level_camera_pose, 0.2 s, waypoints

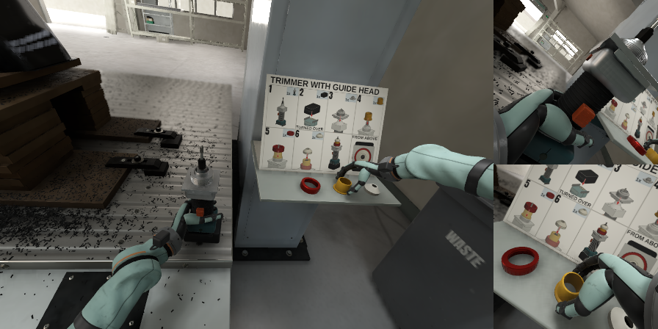R 348 360 441, -37 93 -2, -6 0 100, 54, tips 13 6 104, 18 73 105, 4 73 105. L -35 386 331, 92 0 39, 39 -1 -92, 21, tips 11 -11 107, 21 -48 99, 4 -42 99. Base. Head -24 20. Camera 484, 7 59 81, 99 -12 0
R587590360463593498494500600054t500500500i500500500m500500500 L491596333592500539539499408021t500500500i500500500m500500500 B500500500 E500500

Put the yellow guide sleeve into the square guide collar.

R587590360463593498494500600055 L491596333592500539539500408006t500482499i497512495m500509494
